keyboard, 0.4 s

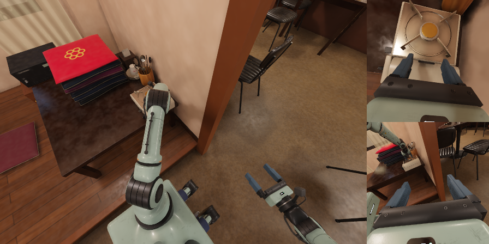R 323 634 124, -40 26 88, 92 9 39, 94. L -205 797 683, -37 81 45, 78 1 63, 71. Camera 930, 0 86 51, 100 0 0

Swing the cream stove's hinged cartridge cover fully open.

L> a4 f23 w3
